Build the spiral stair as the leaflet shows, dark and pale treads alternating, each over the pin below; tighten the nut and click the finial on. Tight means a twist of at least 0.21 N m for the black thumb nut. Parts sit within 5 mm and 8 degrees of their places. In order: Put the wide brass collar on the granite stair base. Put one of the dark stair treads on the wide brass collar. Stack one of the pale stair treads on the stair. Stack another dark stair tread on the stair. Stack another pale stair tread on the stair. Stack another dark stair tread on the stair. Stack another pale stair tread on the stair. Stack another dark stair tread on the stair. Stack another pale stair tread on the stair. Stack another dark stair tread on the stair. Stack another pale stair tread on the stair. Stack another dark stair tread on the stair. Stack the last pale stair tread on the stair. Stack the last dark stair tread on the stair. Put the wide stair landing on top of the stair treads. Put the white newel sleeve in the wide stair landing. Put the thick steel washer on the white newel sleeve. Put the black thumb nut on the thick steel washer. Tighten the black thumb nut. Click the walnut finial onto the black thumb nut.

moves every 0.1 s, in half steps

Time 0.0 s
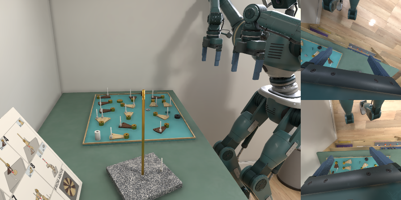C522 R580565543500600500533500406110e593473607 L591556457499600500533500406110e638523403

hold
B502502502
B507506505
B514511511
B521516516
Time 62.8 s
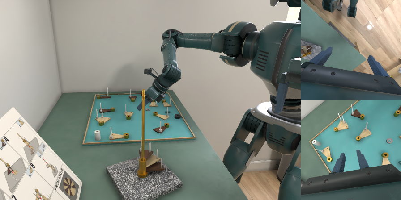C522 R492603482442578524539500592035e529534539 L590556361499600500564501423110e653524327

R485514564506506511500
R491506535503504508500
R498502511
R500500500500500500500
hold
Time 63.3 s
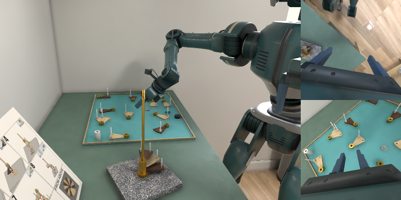C522 R490605490439574528541500591035e533535544 L590556361499600500564500423110e653524327

R497504500
R484520507
R469540515
R459554520
R455558522
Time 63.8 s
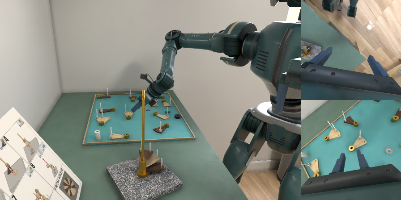C522 R484612493439574528541500591035e531536542 L590556361499600500564500423110e653524327

R462550520
R471538515e488502487
R478526510
R484516507
R493510505
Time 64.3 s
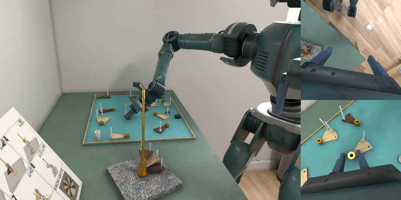C522 R476622497439574528541500591035e529537539 L590556361499600500564500423110e653524327

hold
hold
R500500500500500500465
hold
hold
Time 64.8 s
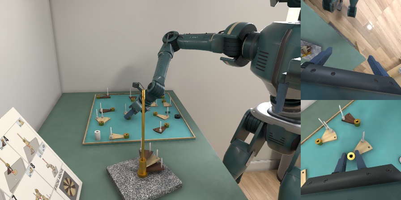C522 R476623497439574528541500591022e529537539 L590556361499600500564500423110e653524327

hold
hold
hold
R500470500
R500438497
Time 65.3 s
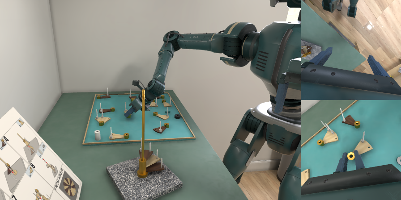C522 R476618497439574528541500591021e530537540 L590556361499600500564500423110e653524327

R502418486498498496500
R506412471497496492500
R509416450495494488500
R512428431495492485500
R512434421494490482500
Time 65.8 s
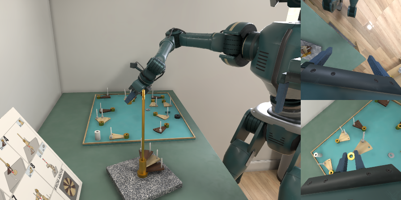C522 R478598487445580522537500593021e532533543 L590556361499600500564500423110e653524327

R512434418493490481500
R512432418493492484500e468474454
R514434420493492486500e468470451
R512434421496492489500e469468447
R512434421500492494500
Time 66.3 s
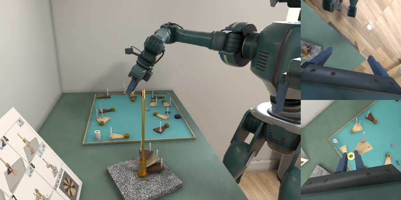C522 R482578462456589513528500596021e523527530 L590556361499600500564500423110e653524327

R512432421500494500500
R512434421500494503500
R512434421501496508500
R512432421502496513500
R512434421504496517500
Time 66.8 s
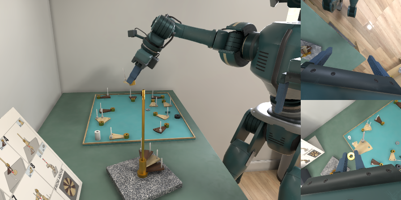C522 R485560440450586512524500597021e516518511 L590556361499600500564500423110e653524327

R512434421506498518500
R514440417506498518500
R513446411504496517500e506458410
R514456407501496514500e517448409
R516468405501496511500e523458409
